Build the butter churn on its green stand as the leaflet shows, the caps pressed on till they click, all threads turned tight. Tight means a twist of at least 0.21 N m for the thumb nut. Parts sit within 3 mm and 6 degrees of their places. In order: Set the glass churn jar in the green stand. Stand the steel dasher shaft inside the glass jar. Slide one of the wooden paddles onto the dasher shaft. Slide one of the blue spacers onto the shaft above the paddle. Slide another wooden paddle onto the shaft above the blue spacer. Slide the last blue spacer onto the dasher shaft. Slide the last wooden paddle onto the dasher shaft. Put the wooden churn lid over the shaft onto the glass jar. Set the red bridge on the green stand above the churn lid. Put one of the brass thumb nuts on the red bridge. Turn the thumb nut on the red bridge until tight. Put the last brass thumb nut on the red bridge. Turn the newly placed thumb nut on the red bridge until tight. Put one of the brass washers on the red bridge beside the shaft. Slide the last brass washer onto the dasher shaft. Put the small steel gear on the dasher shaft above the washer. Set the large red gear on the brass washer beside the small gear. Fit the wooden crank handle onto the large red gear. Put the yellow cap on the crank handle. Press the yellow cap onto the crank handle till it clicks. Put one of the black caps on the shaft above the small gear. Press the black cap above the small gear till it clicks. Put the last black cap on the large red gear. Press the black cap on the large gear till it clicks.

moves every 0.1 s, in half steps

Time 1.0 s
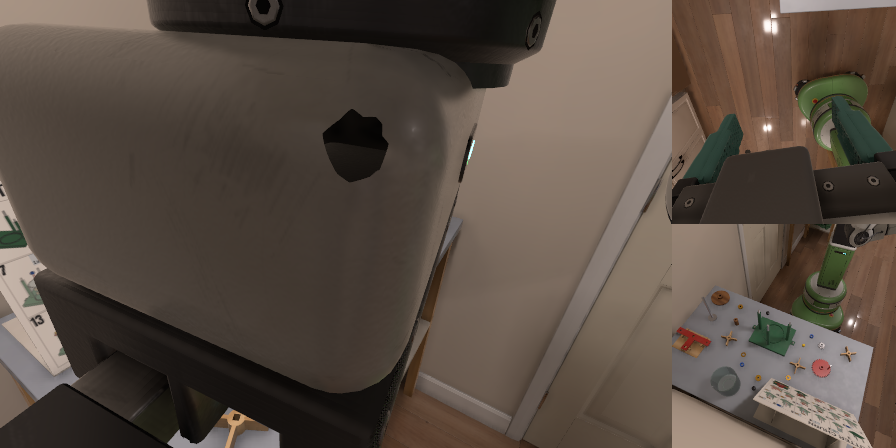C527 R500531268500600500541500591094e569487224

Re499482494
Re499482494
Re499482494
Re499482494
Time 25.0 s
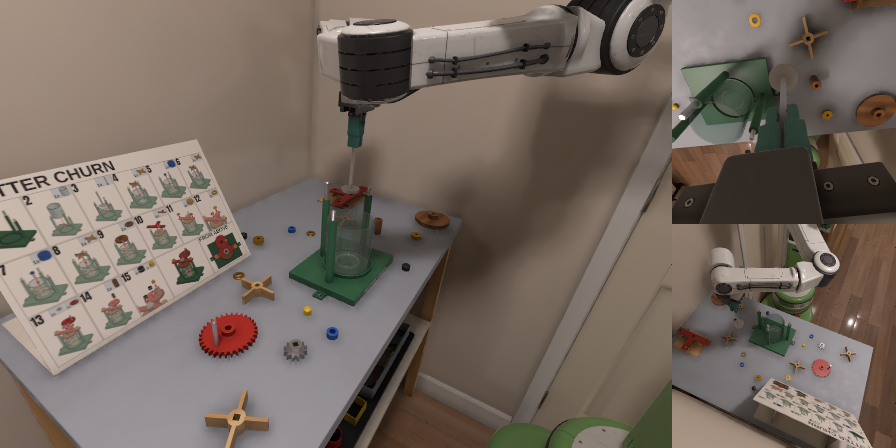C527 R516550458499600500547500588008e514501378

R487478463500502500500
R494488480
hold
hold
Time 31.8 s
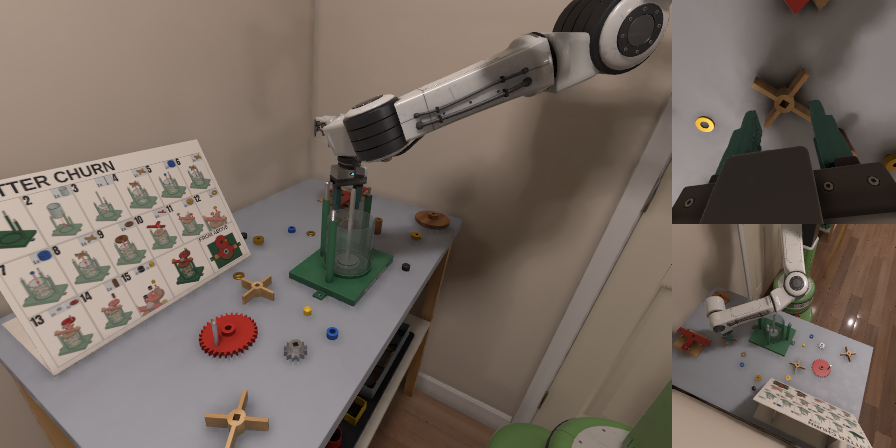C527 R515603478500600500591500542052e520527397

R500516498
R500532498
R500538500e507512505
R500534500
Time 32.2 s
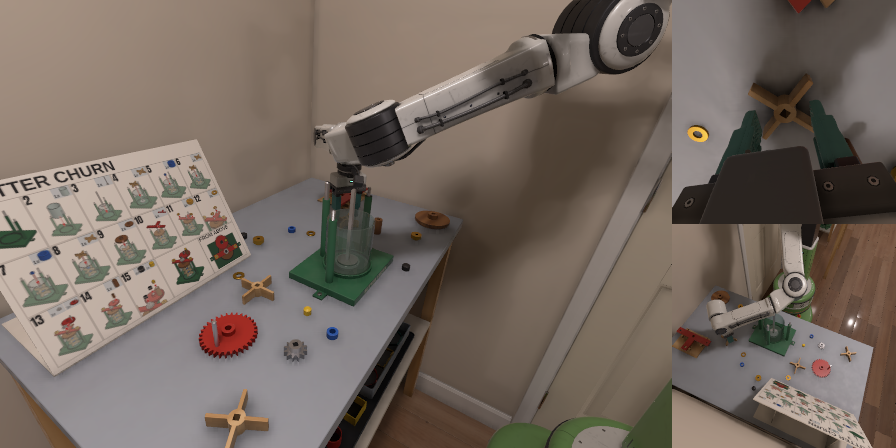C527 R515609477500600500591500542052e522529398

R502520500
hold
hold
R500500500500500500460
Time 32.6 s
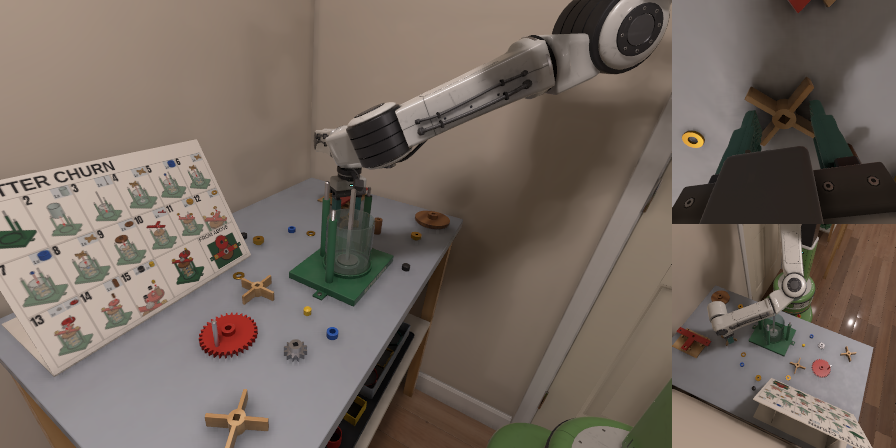C527 R515611477500600500591500542052e522530398

R500500500500500500460
R500500500500500500460
hold
R500498500500500500460
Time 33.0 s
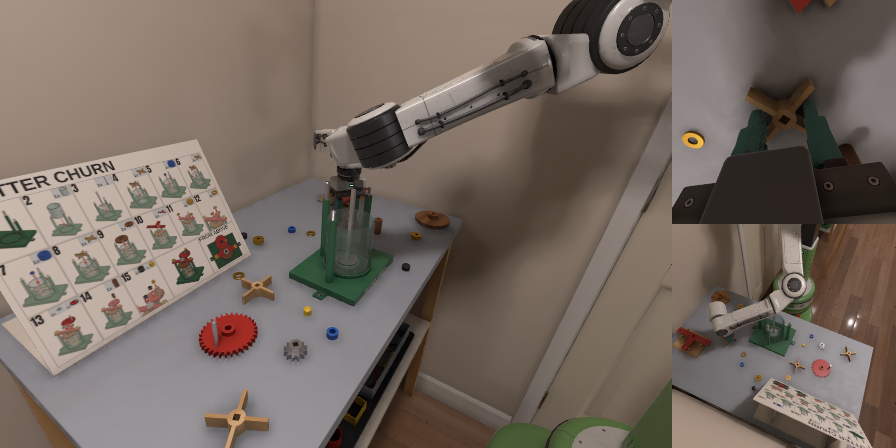C527 R515611477500600500591500542036e522530398

R500498500500500500460
hold
hold
hold
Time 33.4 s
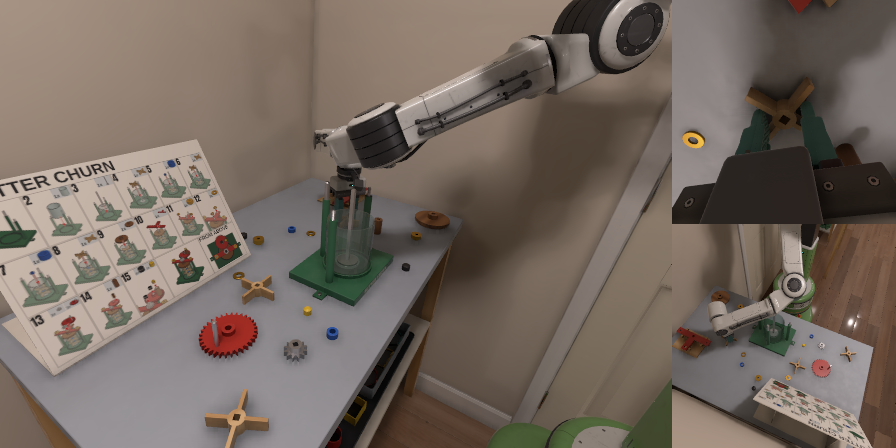C527 R515611477500600500591500542035e522530398

hold
hold
hold
hold
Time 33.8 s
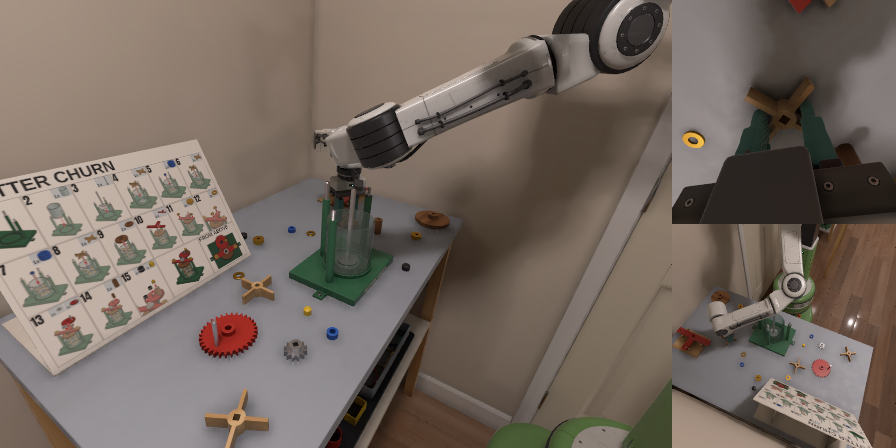C527 R515611477500600500591500542035e522530398

R500482498
R501460494
R500436480500502500500
R499422463500504500500e482460454
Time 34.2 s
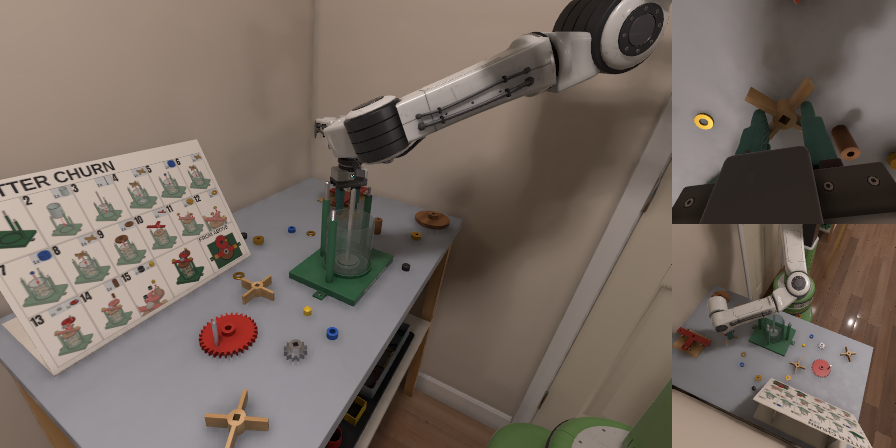C527 R515602474500600500591500541035e521527395

R498412449500506500500e483452442
R499410441500506500500e488452437
R499410441500506500500e492452435
R499410441498506498500e493448440
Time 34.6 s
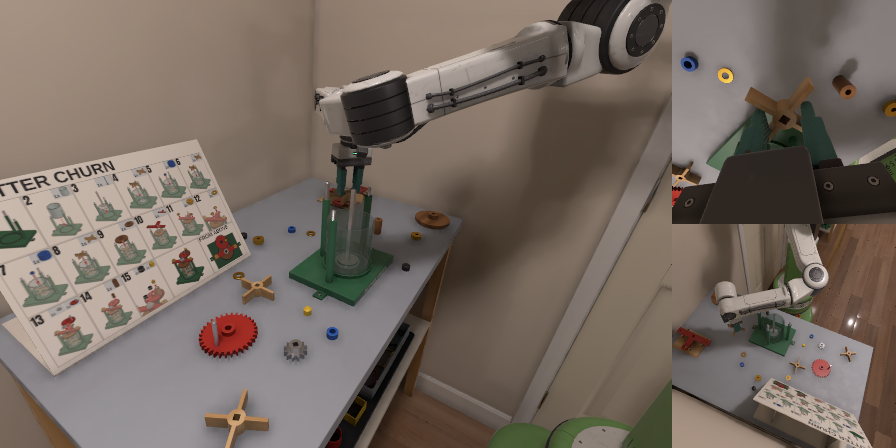C527 R515582462499600501593500537035e518517381

R499410441498506498500
R499410439498506500500
R499416433500506500500
R498422426500506498500
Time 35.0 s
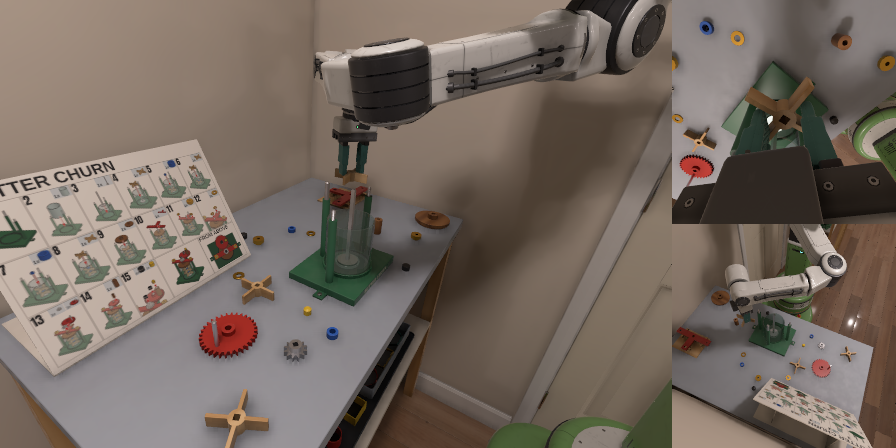C527 R515564448499600501594500533035e519507368

R498438416498508498500
R499456408498510500500e535466413
R498472404500510500500e546474409
R497482408500510500500e551484414
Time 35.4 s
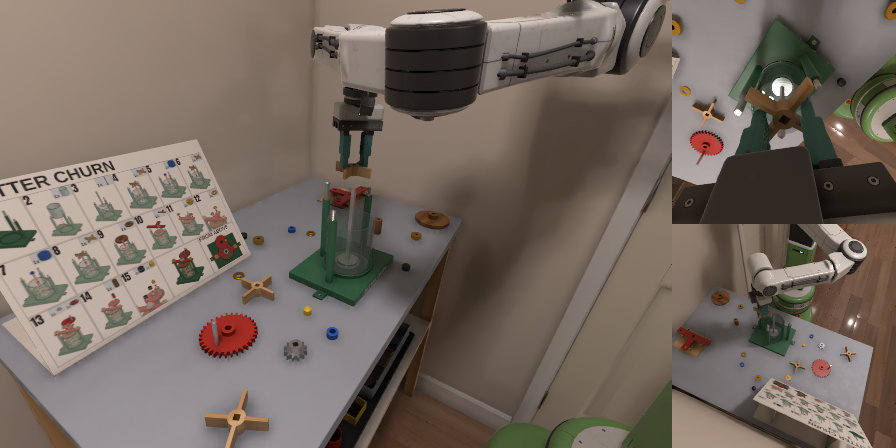C527 R514555429500600501597500526035e526500349

R499490429498508500500e541488436
R499494451498504500500
R501498476
hold
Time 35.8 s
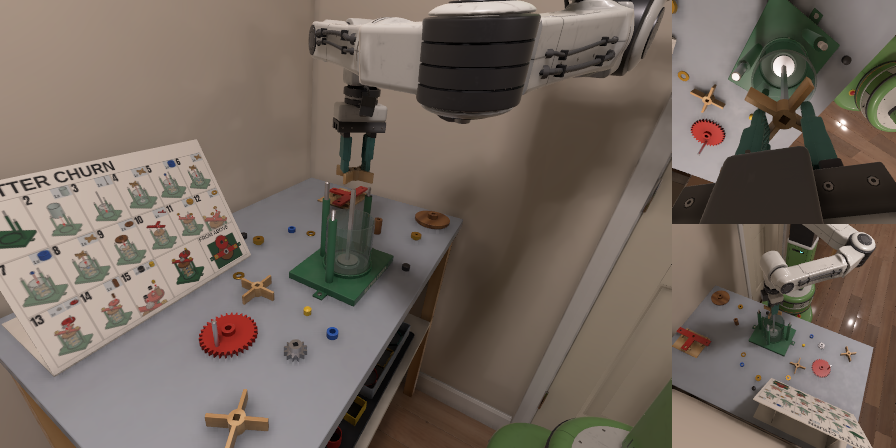C527 R514554420500600500597500523035e533498340

hold
hold
hold
R500504498
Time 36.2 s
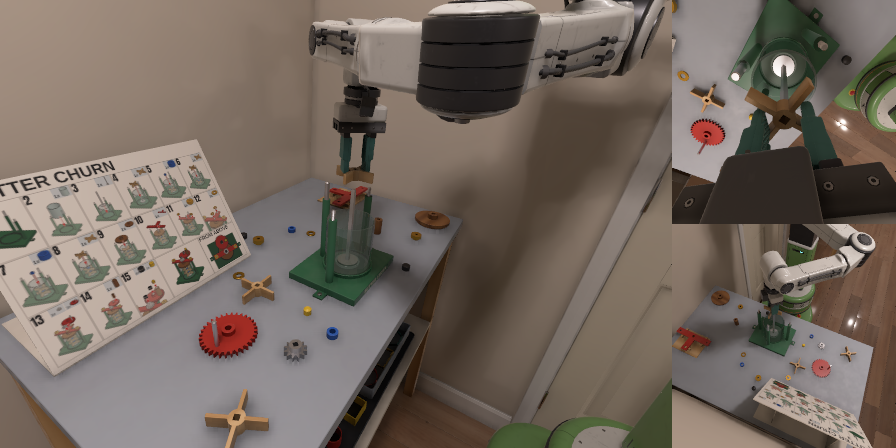C527 R514554420500600500597500523035e533498340

R501508496
R501510494
R501510494
R501510494
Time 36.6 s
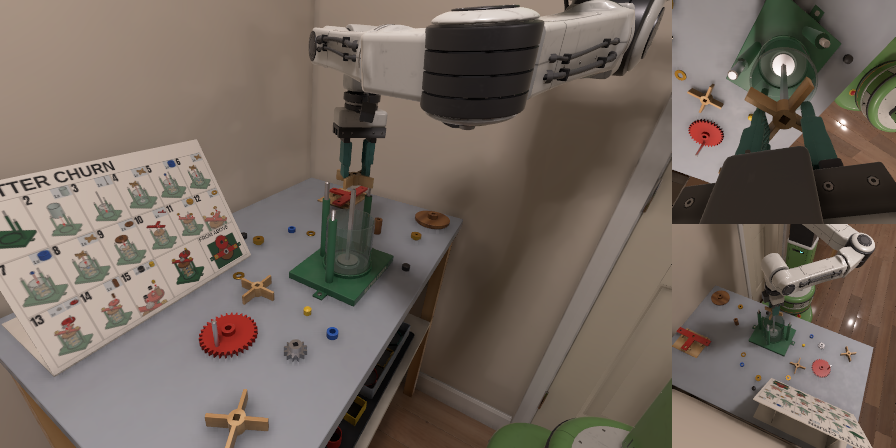C527 R514557419500600500597500523035e534499339

R501510494
R501510496
R500510498
R500510500
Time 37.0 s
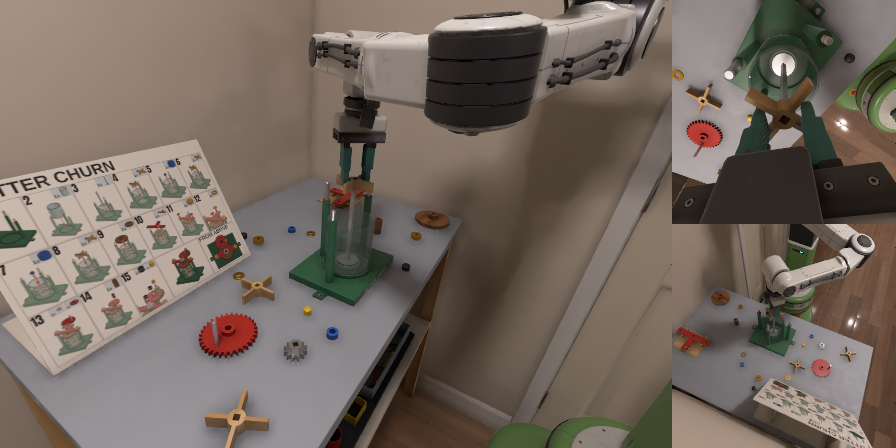C527 R515559418500600500597500523035e535501338

R500510500
R500508500
hold
hold
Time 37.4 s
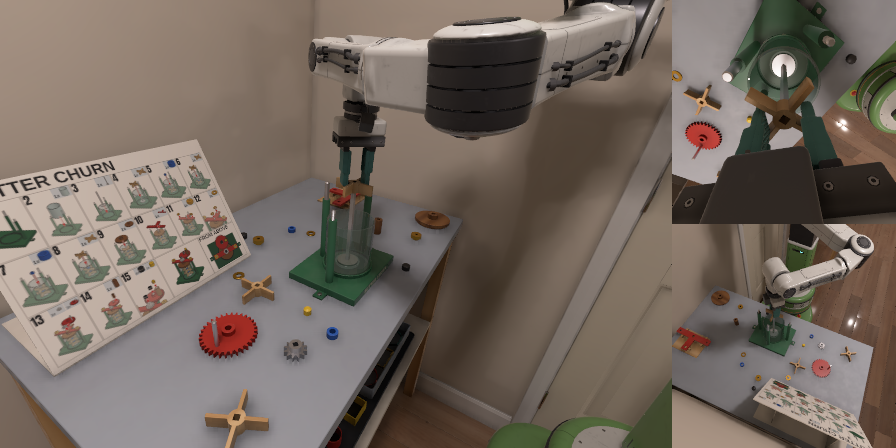C527 R514560418500600500597500523035e535502338

hold
R500516500
R500534500
R502554500
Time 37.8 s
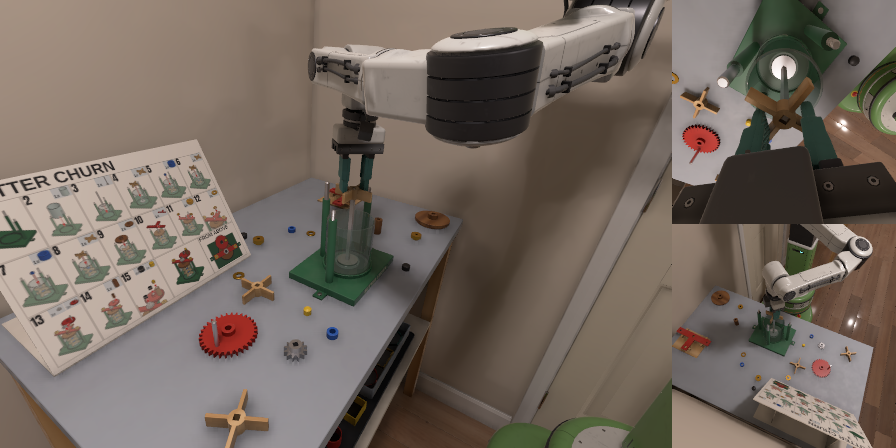C527 R514565418500600500597500523035e536504338

R502564500
R500570500500502500500e507532505
R500568500
R500556500
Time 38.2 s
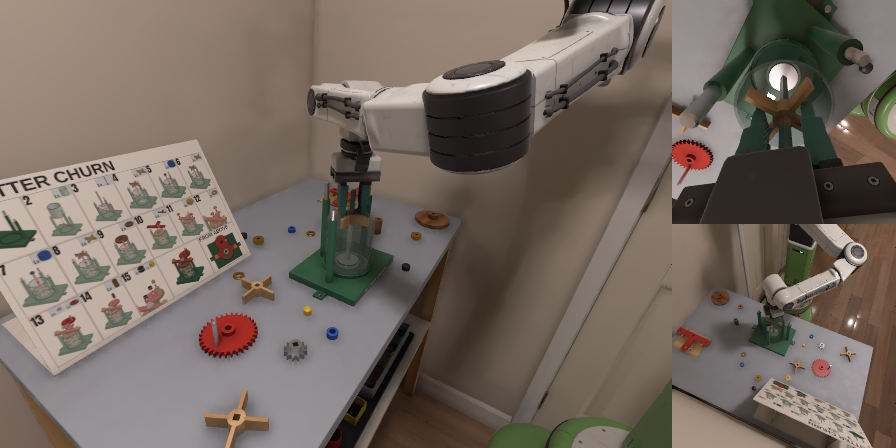C527 R515580418500600500597500523035e537511339

R500540500500500500510
R500520500
hold
hold
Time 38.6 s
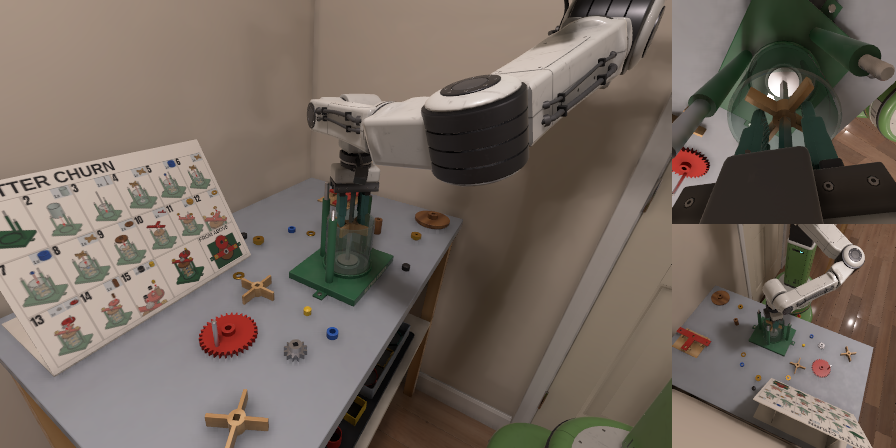C527 R514584418500600500597500523040e538515340

hold
hold
hold
hold
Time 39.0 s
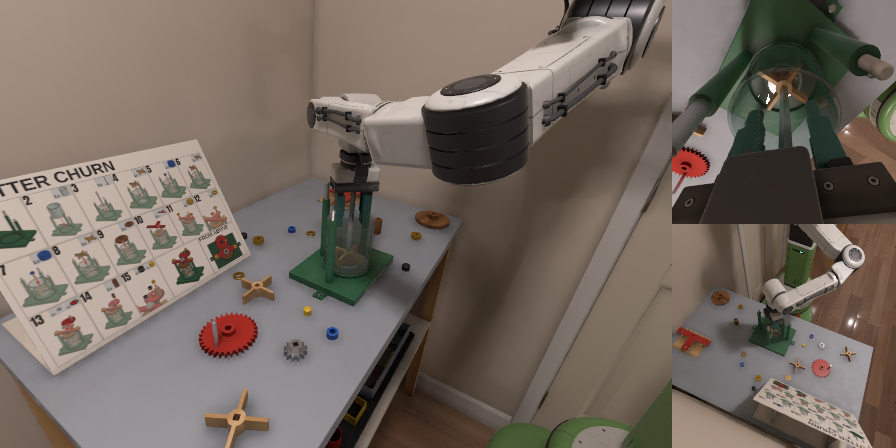C527 R514584418500600500597500523045e538514340

hold
R500484500
R500464500500500500493
R499438504500498500500
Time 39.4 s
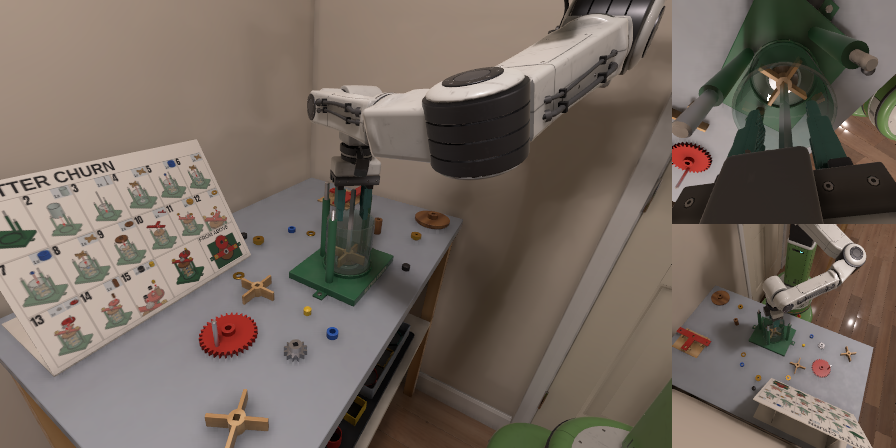C527 R514579418500600500597500523045e537513339

R498418510
R495408517500496500500e476450510
R492410529500492500500e468448520
R481440555500484500500
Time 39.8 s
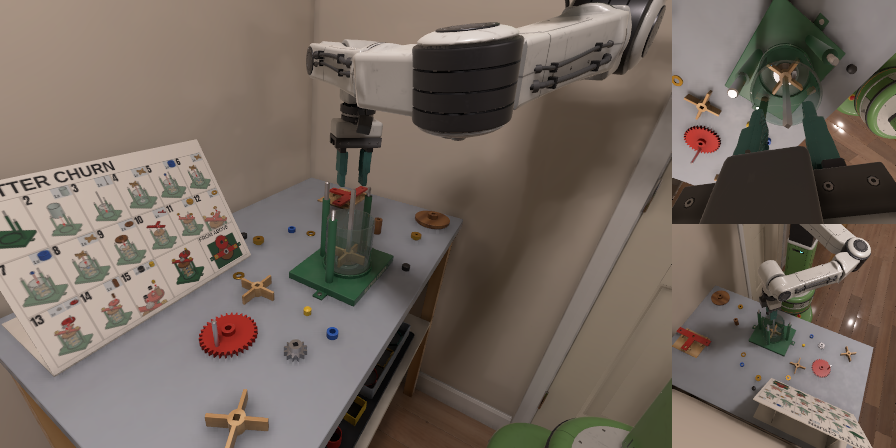C527 R513560423500600500596500528038e533503342

R470474580500478500500
R460500590500476500500
R453516587500476500500
R453542575500478500500
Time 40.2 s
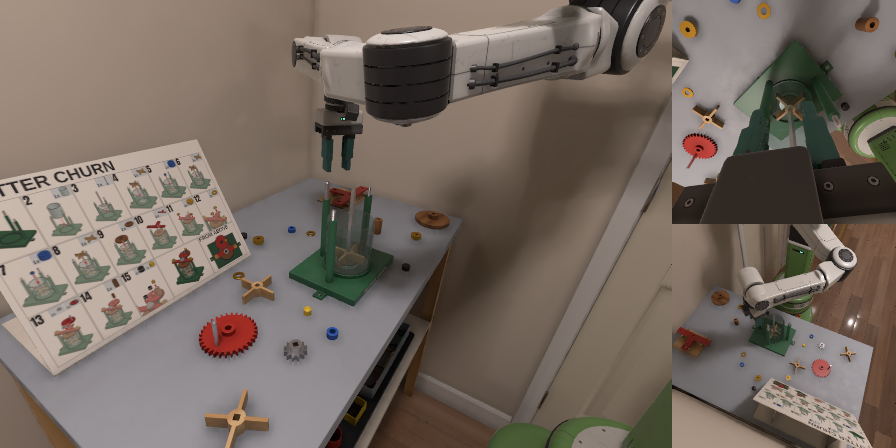C527 R504561441501600500590500544038e522504359

R453564562502480502500e480528563
R454574550502482502500
R451576546500484502500
R449580541500484500500
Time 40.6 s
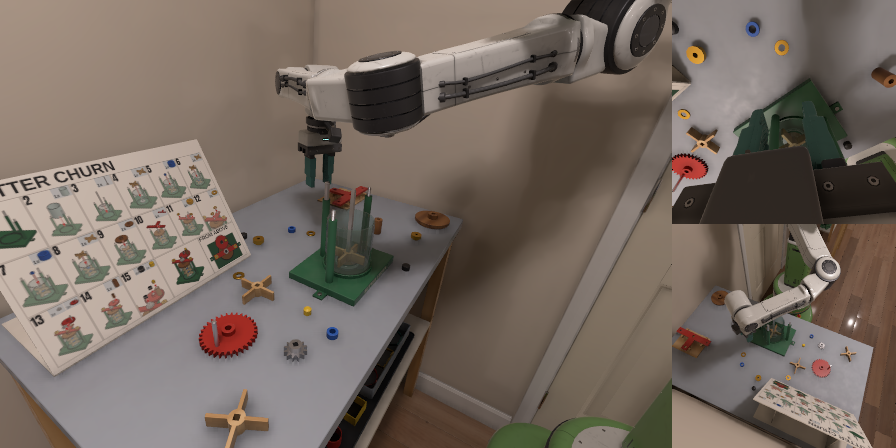C527 R494577452500600499583500555038e518510372

R448582539502484500500
R449584533502484502500
R452584529500486502500e501532557
R454582526500488502500e501526557
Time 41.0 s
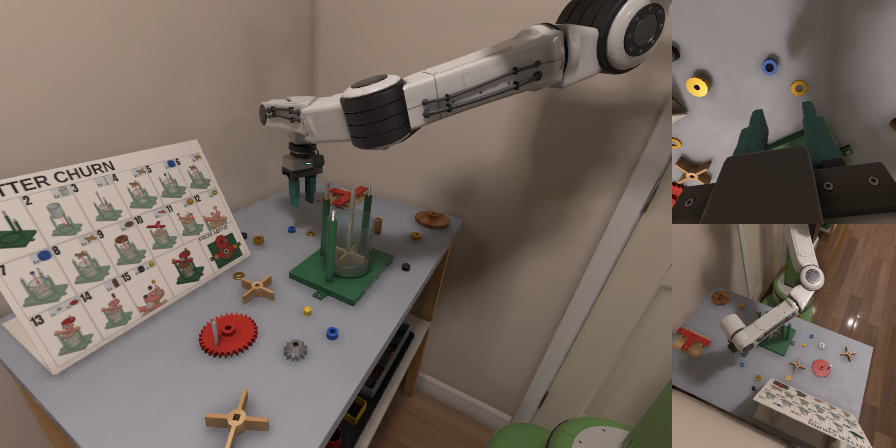C527 R483594460501600500576500564038e518519385

R459576521502490502500
R469560514502492502500
R478540508500494502500
R489520502
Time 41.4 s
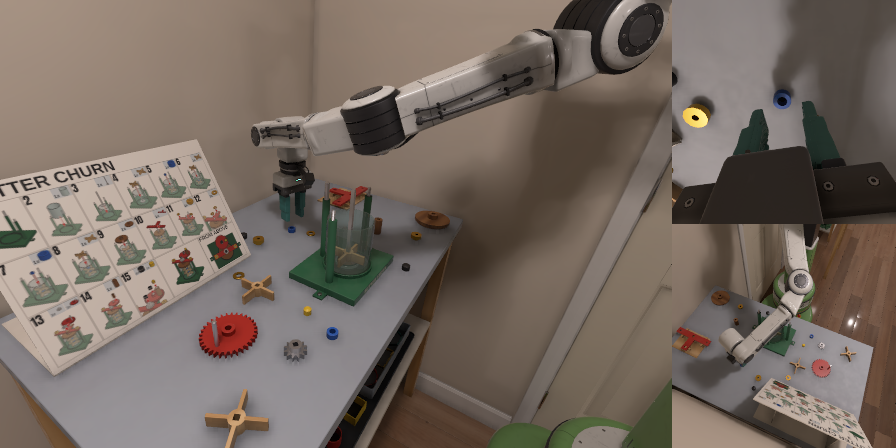C527 R477605463500600500573500569038e519523395

hold
hold
hold
R500518500
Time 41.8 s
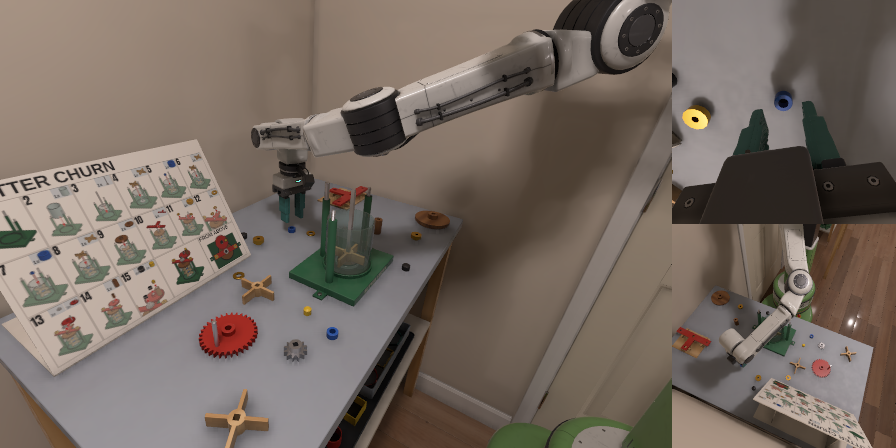C527 R477605463500600500573500569038e519524395

R498536498
R500542500
R500536500
R500522500
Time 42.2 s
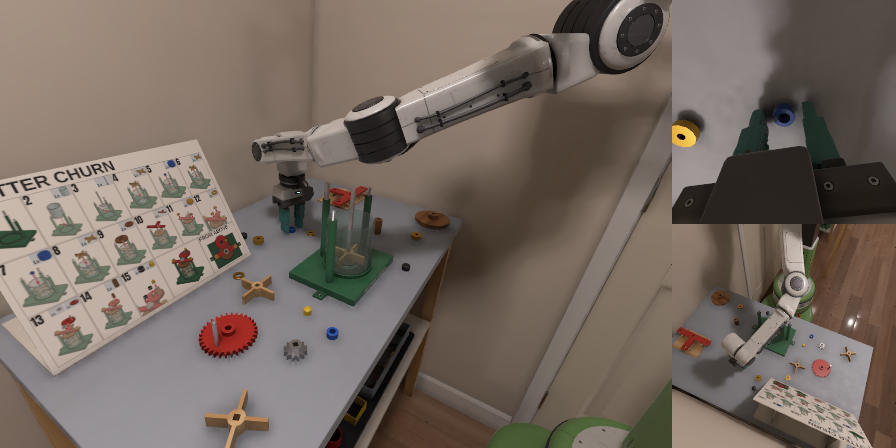C527 R477614462500600500573500569038e521528398

R500508500
hold
R502500500500500500462
hold
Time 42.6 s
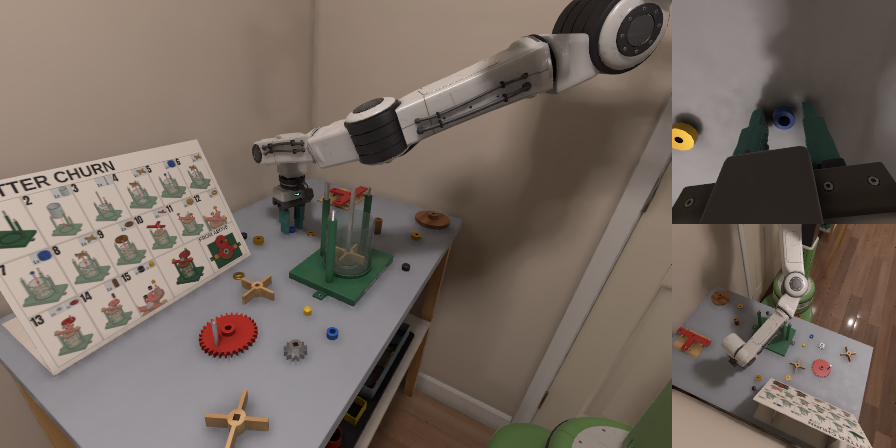C527 R477615462500600500573500569038e521528398

R500498498
hold
hold
hold
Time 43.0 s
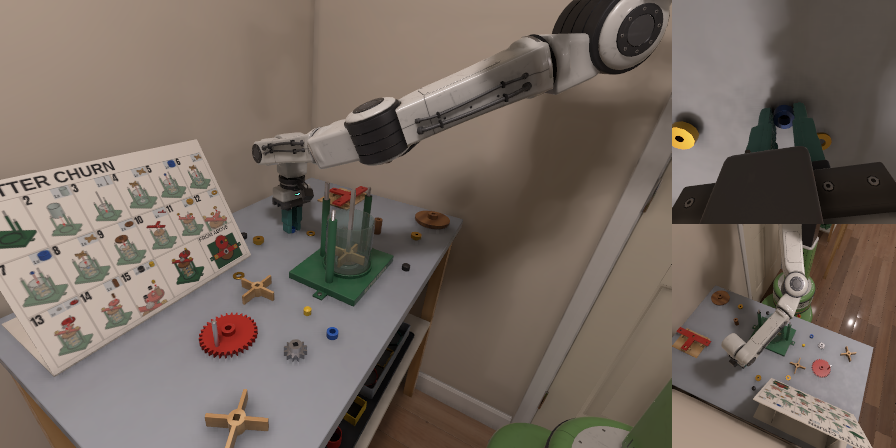C527 R477614462500600500573500569021e521528398

hold
hold
R500482500
R503458496
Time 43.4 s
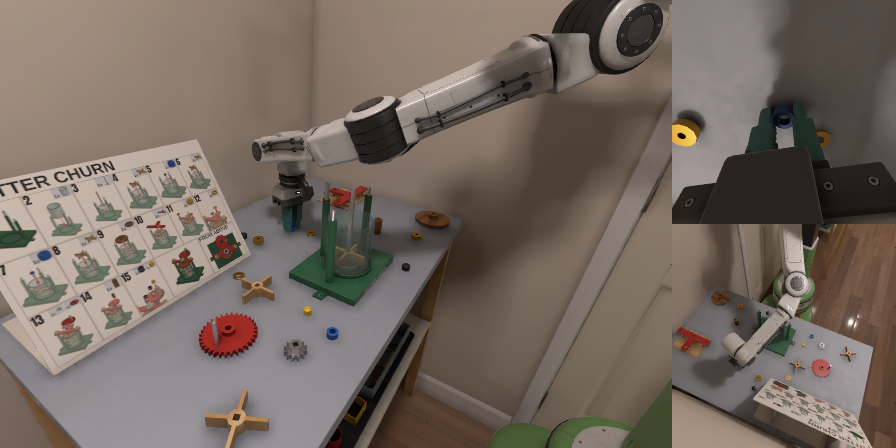C527 R477612462500600500573500569021e521528397

R508430489e487466459
R516412481e486458446
R524402472e487454439
R529400467500500498500e492456435
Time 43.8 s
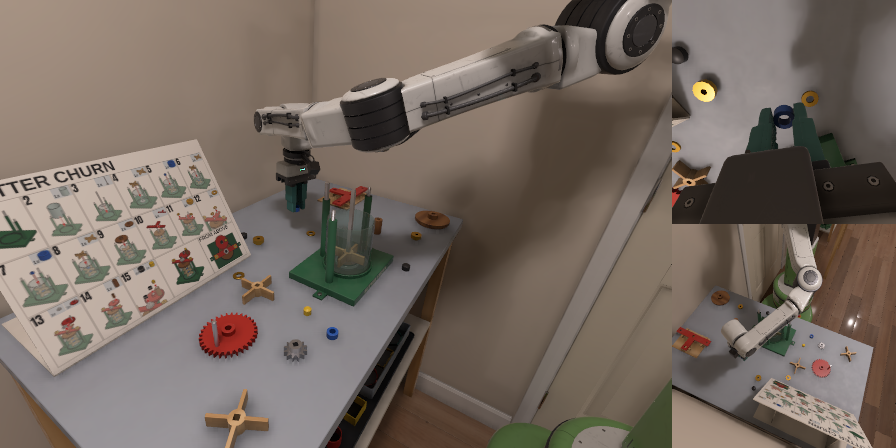C527 R481593458499600500573500569021e518520387

R534402460e496458434
R539406455e500458435
R542410449
R545412445
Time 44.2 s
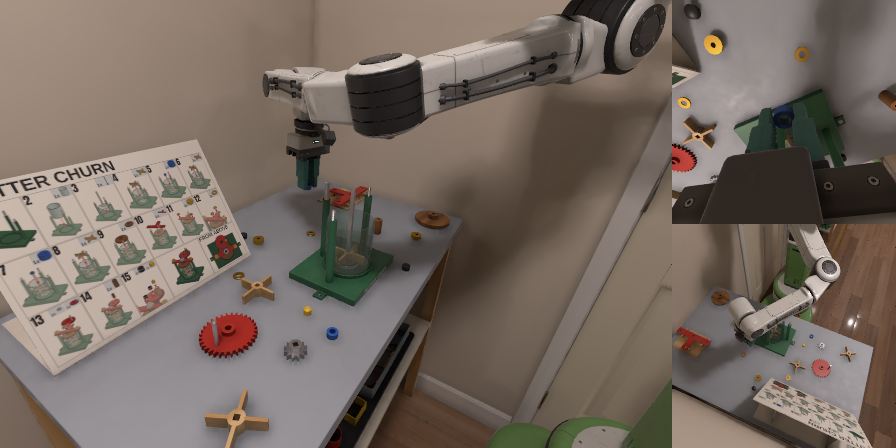C527 R488576449499600500573500569021e518511372

R545414444
R547418444
R553440437e526472428
R561464426e535480425
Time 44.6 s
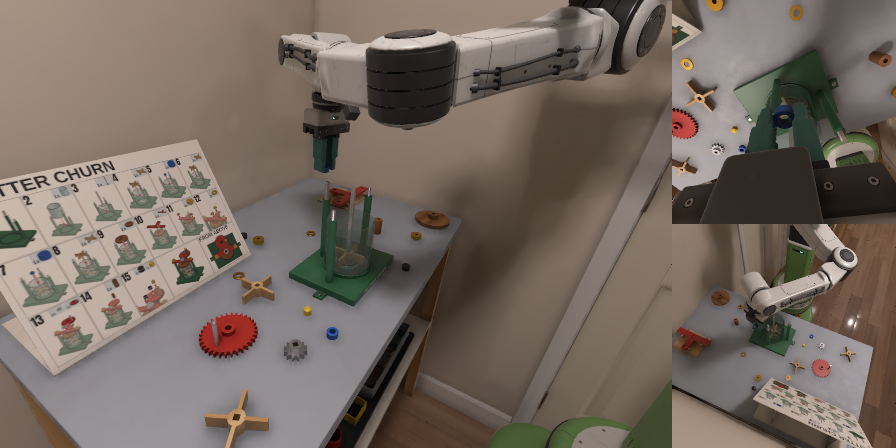C527 R500559435499600500573500569021e523504358

R566482421
R563494426
R550500442
R532500461
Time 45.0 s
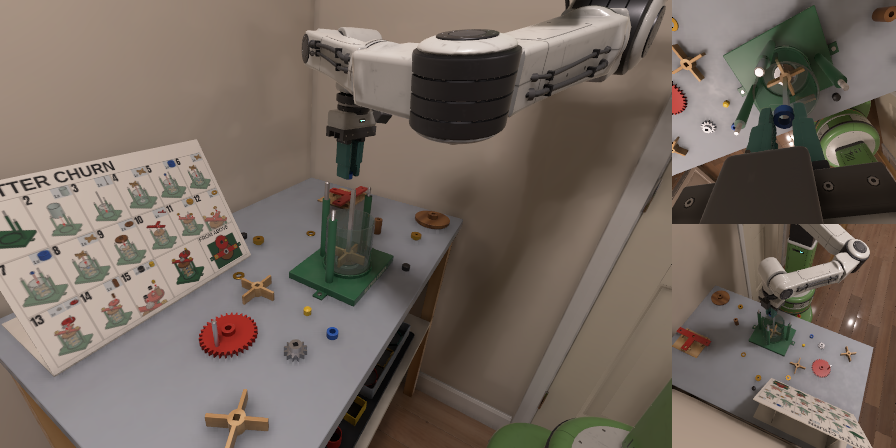C527 R512557421500600500573500569021e532504342

R516500481
hold
hold
R500498500
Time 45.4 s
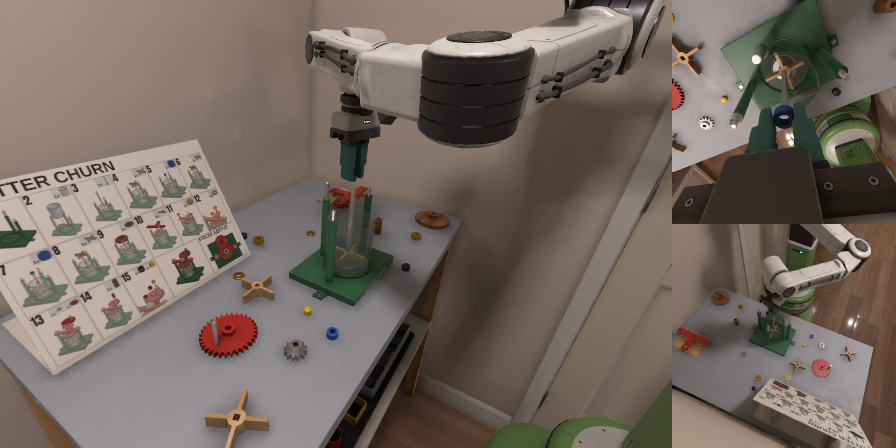C527 R513557419500600500573500568021e534505340

hold
hold
R500502500
R502506498
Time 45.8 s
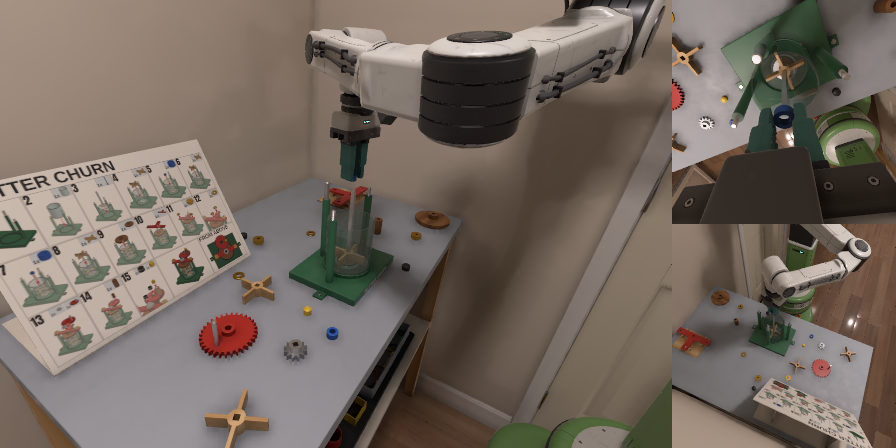C527 R513557419500600500573500568021e534505340

R505510495
R505510495
R505510497
R505510497
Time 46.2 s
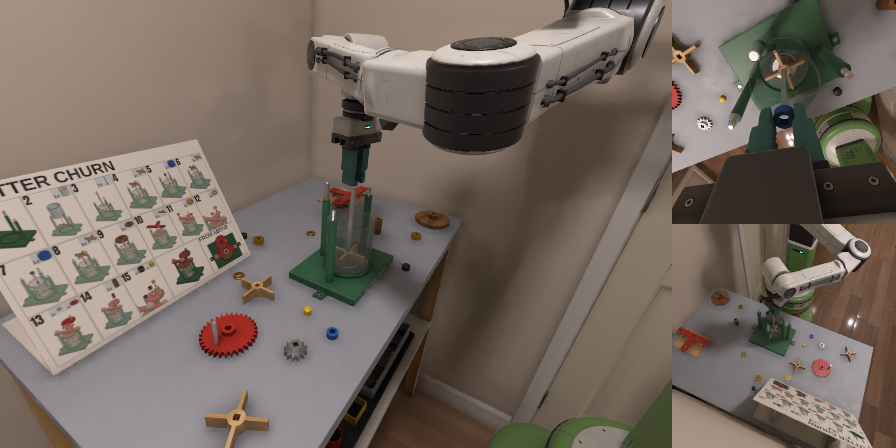C527 R514560418500600500573500569021e536506339

R505510497
R503510496
R502510498
R500510498e500498500
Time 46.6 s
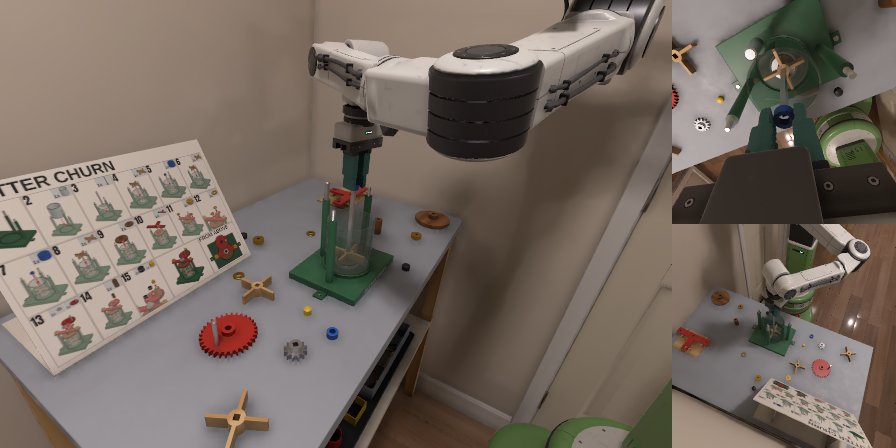C527 R515562418500600500573500568021e537508338

R500510500
R500506500
hold
hold
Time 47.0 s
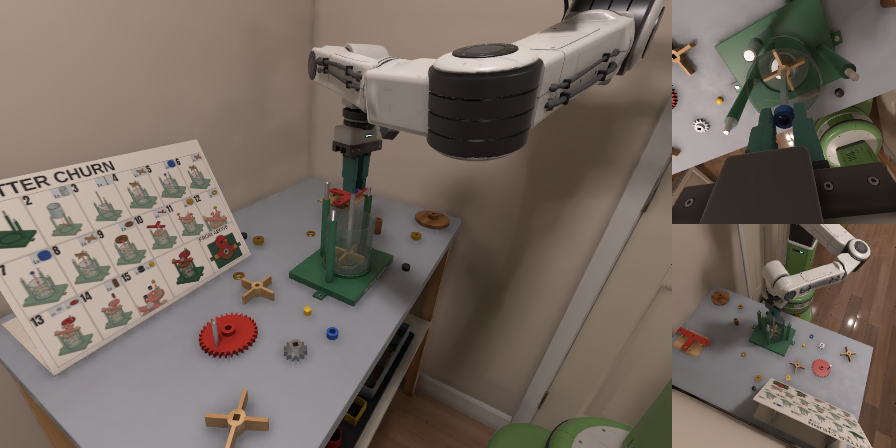C527 R515564418500600500573500569021e537507338

R500514500
R500530500
R500546500
R500556500
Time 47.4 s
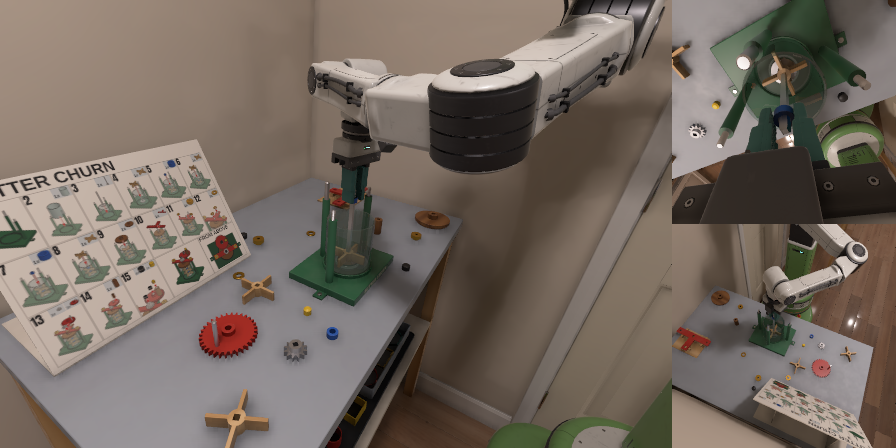C527 R514571418500600500573500569021e538511338

R500562500
R500560500
R502548500
R502534500500500500510e504510503
